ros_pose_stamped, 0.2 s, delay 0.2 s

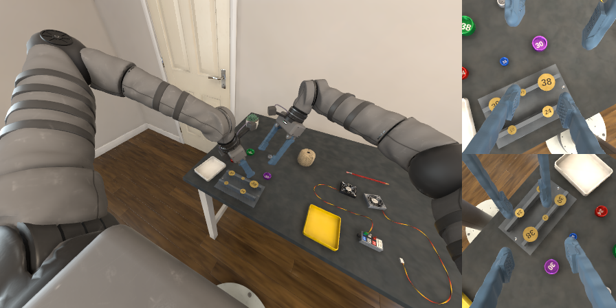R 555 106 176, -31 32 -89, 72 69 0, 72. L 482 166 139, 33 -27 -91, -63 -78 0, 52. Camera 94 37 592, 65 33 -68, 45 -89 0
right_pose: {position: {x: 0.5553, y: 0.1065, z: 0.1761}, orientation: {x: -0.382, y: -0.894, z: -0.090, w: 0.214}}
right_gripper: {position: 0.0719}
left_pose: {position: {x: 0.4815, y: 0.1662, z: 0.1387}, orientation: {x: 0.921, y: -0.324, z: 0.203, w: 0.073}}
left_gripper: {position: 0.0518}

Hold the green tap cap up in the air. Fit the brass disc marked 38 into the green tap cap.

right_pose: {position: {x: 0.6199, y: 0.1537, z: 0.1483}, orientation: {x: -0.604, y: -0.715, z: -0.229, w: 0.267}}
right_gripper: {position: 0.0598}
left_pose: {position: {x: 0.5036, y: 0.1248, z: 0.0849}, orientation: {x: 0.874, y: -0.407, z: 0.240, w: 0.112}}
